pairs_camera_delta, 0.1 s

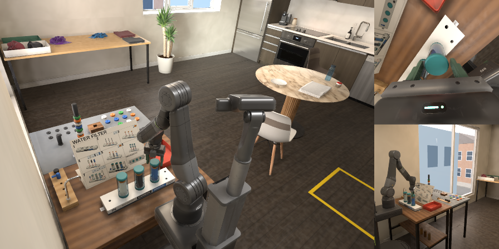R -186 218 1369, -8 83 56, 99 15 -8, 69. Base. Camera 1141, 8 -83 -56

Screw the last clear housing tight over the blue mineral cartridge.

position x=+0 y=+0 z=+0 rotation rx=+2.3 ry=-24.4 rz=-16.5
